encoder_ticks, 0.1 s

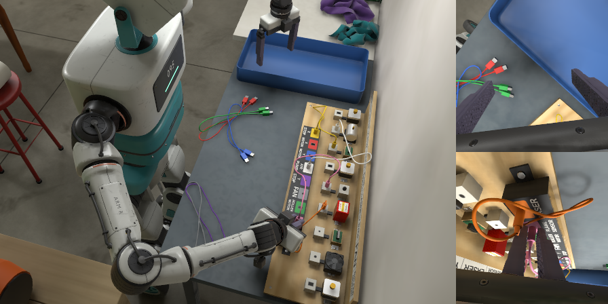R joints 73 54 -96 94 107 -31 -41, 540 -140 57, 32 63 -71, -90 44 -1, 15. L joints 96 86 -91 116 93 -95 -10, 359 419 178, 0 0 -100, 65 76 0, 128. Torso joints 401. Base. Camera 485 -725 1124, -15 58 -80, 97 26 1
2875,2660,953,3118,3260,1695,1585,15,3144,3029,1018,3366,3102,966,1929,128,401,0,0,2048

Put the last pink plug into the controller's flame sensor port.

2866,2658,958,3111,3274,1694,1570,22,3143,3027,1017,3365,3102,966,1929,128,400,0,0,2048
